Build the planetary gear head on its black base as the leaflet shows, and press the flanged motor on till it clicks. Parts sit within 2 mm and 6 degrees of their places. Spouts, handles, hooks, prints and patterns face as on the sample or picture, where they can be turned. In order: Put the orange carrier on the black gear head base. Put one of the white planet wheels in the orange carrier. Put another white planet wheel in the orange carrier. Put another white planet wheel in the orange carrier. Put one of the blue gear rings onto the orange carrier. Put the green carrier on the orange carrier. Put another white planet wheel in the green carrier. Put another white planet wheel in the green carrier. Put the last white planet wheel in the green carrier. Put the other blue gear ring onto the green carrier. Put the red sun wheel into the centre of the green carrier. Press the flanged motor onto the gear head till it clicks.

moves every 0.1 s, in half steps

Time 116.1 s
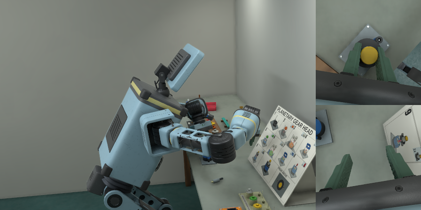C516 R592679658496588548600503503059e551641569 L551691685524590463416500446025e545671777

L500508500
L500508500
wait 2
L500508500
L500514500
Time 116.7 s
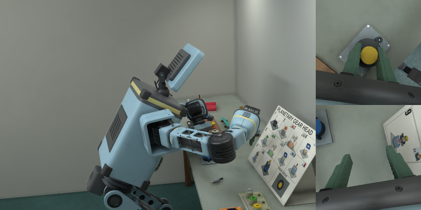C516 R592679658496588548600503503059e551641569 L551692685524590463416500446025e545672778

L500518500
L500522500
hold
hold
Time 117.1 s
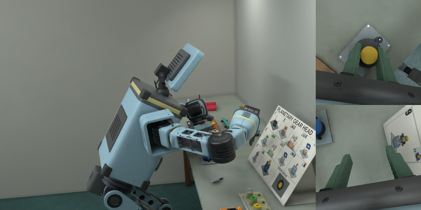C516 R592679658496588548600503503059e551641569 L551692685524589462416500446025e545672778

L500516500
L500510500
L500504500
L500500500
L500498500
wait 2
L500498500500502502511
L500500500
